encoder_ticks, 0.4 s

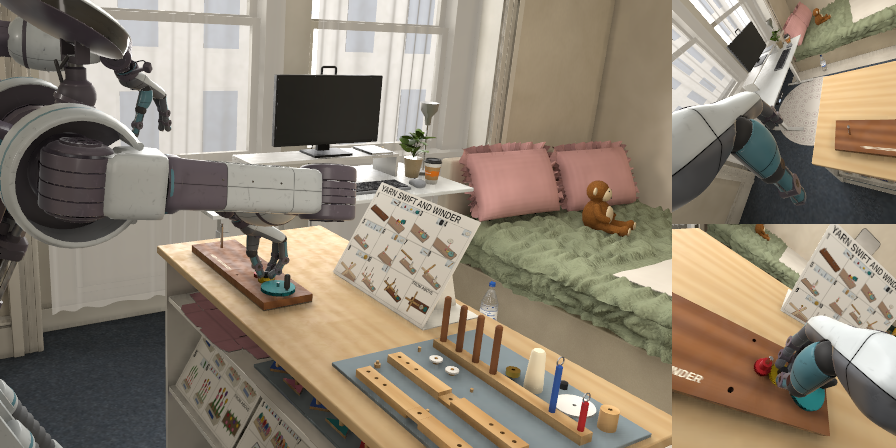R joints 106 7 -106 102 44 -86 110, 634 200 56, 1 0 -100, 99 -12 1, 5, tips 21 46 152, 34 72 154, 9 71 154. L joints 71 119 -40 130 80 -67 61, 452 575 383, 0 0 -100, -82 -57 0, 119, tips 21 14 152, 30 -130 154, 6 -130 154. Torso joints 486. Base. Camera -233 -1396 755, 54 79 -29, 84 -54 7
3257,2127,847,3207,2554,1067,3297,5,21,46,152,34,72,154,9,71,154,2854,3399,1595,3528,2962,1287,2745,119,21,14,152,30,-130,154,6,-130,154,486,0,0,2048

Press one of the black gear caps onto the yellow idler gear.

3257,2126,847,3205,2555,1064,3294,0,25,70,143,31,60,150,8,60,149,2854,3399,1596,3527,2963,1287,2744,119,21,14,152,30,-130,154,6,-130,154,485,0,0,2048
